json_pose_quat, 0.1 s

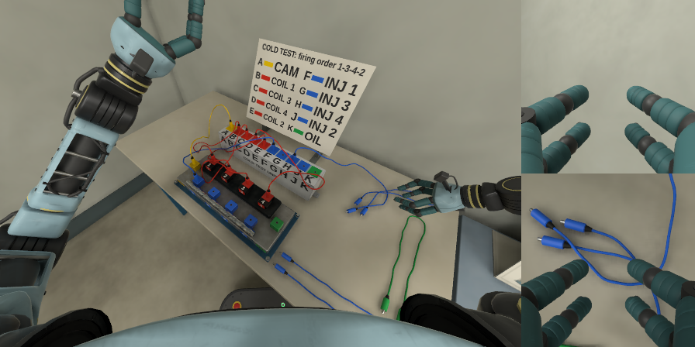R 398 -483 899, 44 47 -77, 80 -60 9, 31, tips 18 -23 131, 19 23 131, -19 23 131, -19 -23 131. L 506 102 1362, 44 -67 60, 16 -60 -78, 30, tips 19 23 131, 19 -24 131, -19 -24 131, -19 23 131. Base. Head -2 52. Camera 127 -4 1399, 61 -2 -79, -4 -100 0
{"right": {"position": [0.398, -0.483, 0.899], "rotation": [0.115, -0.833, -0.435, -0.322], "gripper": 0.031, "thumb": [0.018, -0.023, 0.131], "index": [0.019, 0.023, 0.131], "middle": [-0.019, 0.023, 0.131], "ring": [-0.019, -0.023, 0.131]}, "left": {"position": [0.506, 0.102, 1.362], "rotation": [0.168, -0.170, 0.414, -0.878], "gripper": 0.030, "thumb": [0.019, 0.023, 0.131], "index": [0.019, -0.024, 0.131], "middle": [-0.019, -0.024, 0.131], "ring": [-0.019, 0.023, 0.131]}, "base": [0.000, 0.000, 0.000], "head": [-0.036, 0.909]}

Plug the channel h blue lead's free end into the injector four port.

{"right": {"position": [0.396, -0.451, 0.899], "rotation": [0.176, -0.780, -0.509, -0.318], "gripper": 0.030}, "left": {"gripper": 0.031, "middle": [-0.019, -0.023, 0.131]}, "head": [-0.034, 0.909]}
